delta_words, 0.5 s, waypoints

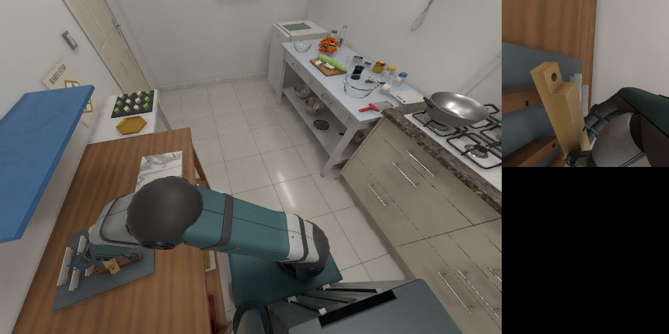R -537 653 115, -41 75 52, -73 6 -68, 16, tips 15 31 124, 24 61 125, 7 62 125. Base. Camera 753, 0 81 58, 100 0 0

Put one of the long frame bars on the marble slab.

R right 65 up 2 away 189 cw 18 close 15t502510497i499492498m500497499 B500500500
